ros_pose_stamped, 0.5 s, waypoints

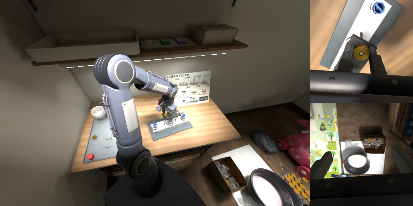R 326 -345 342, 0 0 -100, 47 88 0, 110. L 391 286 174, 0 0 -100, 4 100 0, 27. Base. Head 43 47. Camera 30 54 749, 50 46 -73, 68 -73 0
right_pose: {position: {x: 0.3263, y: -0.3448, z: 0.3415}, orientation: {x: -0.244, y: -0.970, z: 0.001, w: 0.002}}
right_gripper: {position: 0.1100}
left_pose: {position: {x: 0.3907, y: 0.2863, z: 0.1737}, orientation: {x: -0.021, y: -1.000, z: -0.001, w: 0.000}}
left_gripper: {position: 0.0275}
base: {forward: 0.0000, left: 0.0000, turn_left: 0.000}
head: {pan: 0.750, tilt: 0.824}

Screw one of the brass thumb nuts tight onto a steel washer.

right_pose: {position: {x: 0.3262, y: -0.3447, z: 0.3416}, orientation: {x: -0.244, y: -0.970, z: 0.001, w: 0.002}}
left_pose: {position: {x: 0.3904, y: 0.2863, z: 0.1731}, orientation: {x: -0.558, y: -0.830, z: 0.000, w: 0.000}}
left_gripper: {position: 0.0254}
